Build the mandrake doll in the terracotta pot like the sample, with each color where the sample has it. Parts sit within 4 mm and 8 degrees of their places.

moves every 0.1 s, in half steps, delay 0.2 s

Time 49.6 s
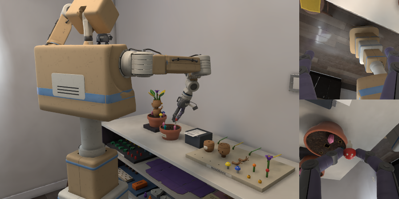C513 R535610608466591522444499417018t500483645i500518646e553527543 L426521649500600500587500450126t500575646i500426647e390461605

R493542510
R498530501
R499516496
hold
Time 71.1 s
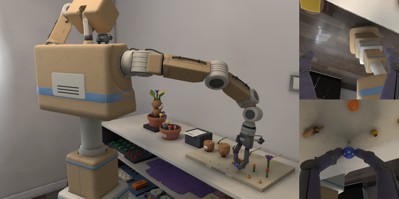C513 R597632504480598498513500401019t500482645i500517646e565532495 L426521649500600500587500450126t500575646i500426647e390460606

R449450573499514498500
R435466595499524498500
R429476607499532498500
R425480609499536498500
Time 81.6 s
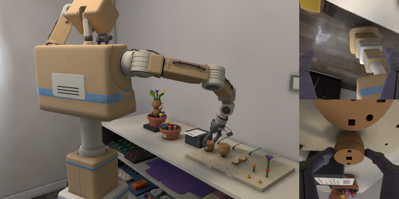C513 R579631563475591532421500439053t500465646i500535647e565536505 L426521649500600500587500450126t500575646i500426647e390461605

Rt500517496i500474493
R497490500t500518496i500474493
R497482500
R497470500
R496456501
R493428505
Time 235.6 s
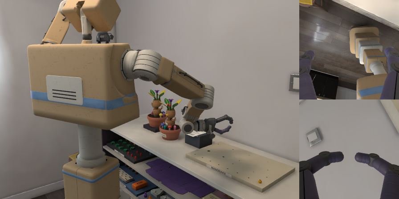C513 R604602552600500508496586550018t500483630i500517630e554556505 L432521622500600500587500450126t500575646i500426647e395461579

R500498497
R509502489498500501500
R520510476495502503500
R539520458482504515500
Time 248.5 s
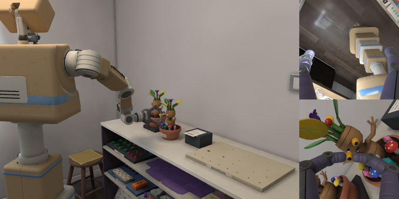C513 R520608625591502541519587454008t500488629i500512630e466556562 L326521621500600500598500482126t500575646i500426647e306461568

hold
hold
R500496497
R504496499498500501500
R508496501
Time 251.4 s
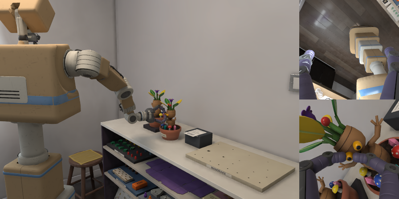C513 R526608627591503540518586453008t500488629i500512630e464556562 L326521621500600500598500482126t500575646i500426647e306461568

hold
hold
Rt500509495i500485491
R500496497t500502499i500496498
Rt500498500i500501500
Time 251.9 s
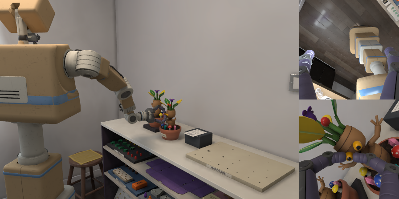C513 R525608627591503540518586453008t500488629i500512630e464556562 L326521621500600500598500482126t500575646i500426647e306461568

R499496496t500496500i500504500
Rt500493500i500507500
Rt500485501i500516500
Rt500488501i500517500
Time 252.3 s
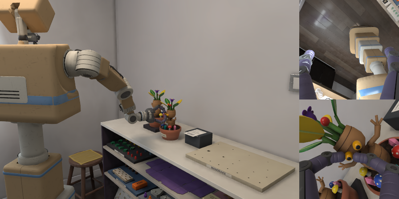C513 R526608627591503540518586453013t500485629i500514630e464556562 L326521621500600500598500482126t500575646i500426647e306461568

R497494495t500493500i500512500
R483494490t500499500i500502501
R467494481i500497501
R453490475
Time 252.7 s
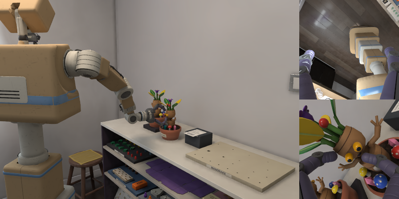C513 R525608627591503540518586453042t500472630i500530630e465556562 L326521621500600500598500482126t500575646i500426647e306461568

R443484472i500498500
R435472467500502500500
R434464469
R445464475
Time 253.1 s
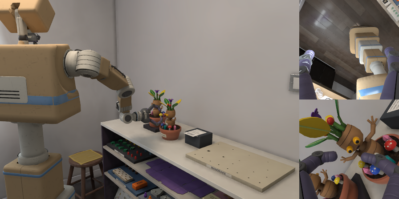C513 R516606623591503541518586453038t500472630i500527631e468554561 L326521621500600500598500482126t500575646i500426647e306461568

R463472482
R479482488500500497500
R493490493
hold
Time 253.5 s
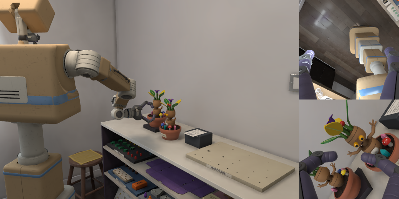C513 R506601619591504540517586453038t500472630i500527631e471558557 L326521621500600500598500482126t500575646i500426647e306461568

hold
hold
hold
hold
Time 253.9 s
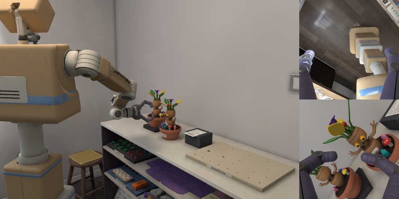C513 R506600618591503541518586453038t500472630i500527631e471558557 L326521621500600500598500482126t500575646i500426647e306461568

hold
hold
hold
hold
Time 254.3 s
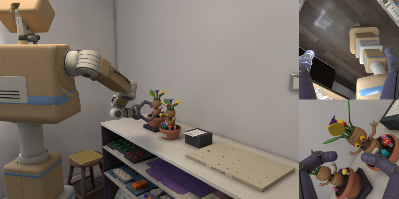C513 R506600618591503540518586453038t500472630i500527631e471558557 L326521621500600500598500482126t500575646i500426647e306461568

hold
hold
hold
hold
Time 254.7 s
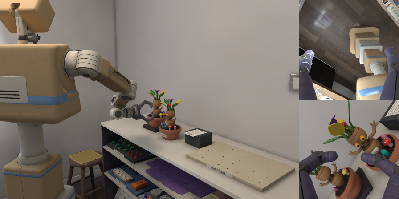C513 R506600618591503541518586453038t500472630i500527631e471558557 L326521621500600500598500482126t500575646i500426647e306461568

done
